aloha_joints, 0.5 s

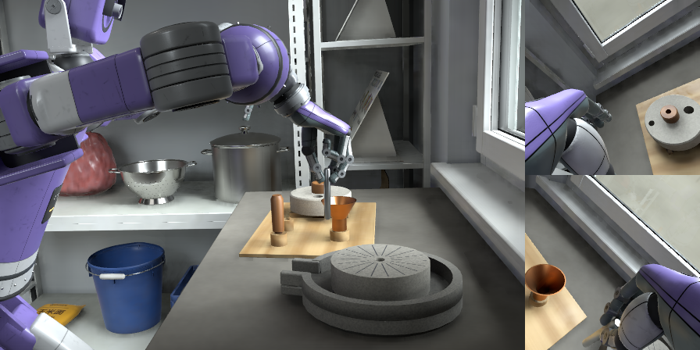R joints 135 38 -96 113 -115 74 -108, 545 -66 171, 0 0 -100, 99 12 0, 3, tips 15 36 124, 24 53 125, 7 55 125, -10 42 56. L joints 75 79 -14 114 77 -88 26, 477 381 241, 0 0 -100, -100 0 0, 96, tips 15 12 123, 21 -106 124, 4 -106 125, -12 -107 122. Torso joints 352. Base. Camera 387 -1031 373, 4 98 -20, 100 -6 -5
[1.310, 1.377, -0.237, 1.987, 1.345, -1.535, 0.455, 1.00, 0.015, 0.012, 0.123, 0.021, -0.106, 0.124, 0.004, -0.106, 0.125, -0.012, -0.107, 0.122, 2.356, 0.669, -1.680, 1.972, -2.000, 1.298, -1.877, 0.03, 0.015, 0.036, 0.124, 0.024, 0.053, 0.125, 0.007, 0.055, 0.125, -0.010, 0.042, 0.056, 0.352, 0.000, 0.000, 0.000]

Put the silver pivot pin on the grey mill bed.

[1.303, 1.379, -0.238, 1.990, 1.343, -1.530, 0.457, 1.00, 0.015, 0.012, 0.123, 0.021, -0.106, 0.124, 0.004, -0.106, 0.125, -0.012, -0.107, 0.122, 2.357, 0.902, -1.707, 1.903, -1.994, 1.257, -2.017, 0.00, 0.016, 0.046, 0.120, 0.023, 0.049, 0.123, 0.006, 0.050, 0.123, -0.010, 0.041, 0.057, 0.354, 0.000, 0.000, 0.000]
